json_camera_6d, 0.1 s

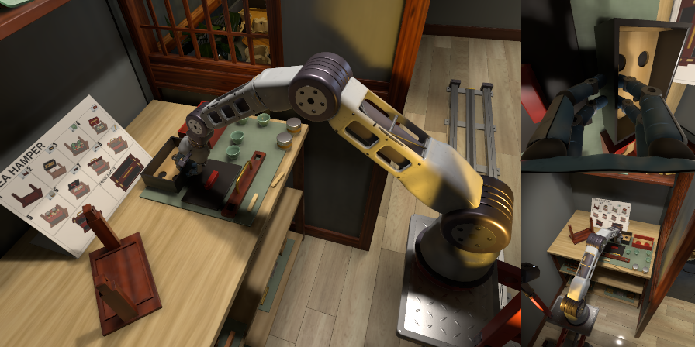R -239 -20 1163, -33 51 79, -87 -50 -4, 4, tips 18 -9 147, 18 11 147, -18 12 147, -18 -8 147. Base. Camera 856, -10 -68 -72
{"arm": {"position": [-0.239, -0.020, 1.163], "rotation": [-0.374, 0.700, -0.608, -0.866, -0.498, -0.041], "gripper": 0.004, "thumb": [0.018, -0.009, 0.147], "index": [0.018, 0.011, 0.147], "middle": [-0.018, 0.012, 0.147], "ring": [-0.018, -0.008, 0.147]}, "base": [0.000, 0.000, 0.000]}

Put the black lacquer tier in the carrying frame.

{"arm": {"position": [-0.240, -0.029, 1.152], "rotation": [-0.374, 0.700, -0.608, -0.866, -0.498, -0.042], "gripper": 0.000, "thumb": [0.018, 0.007, 0.139], "index": [0.018, -0.015, 0.134], "middle": [-0.018, -0.014, 0.134], "ring": [-0.018, 0.014, 0.135]}, "base": [0.000, 0.000, 0.000]}
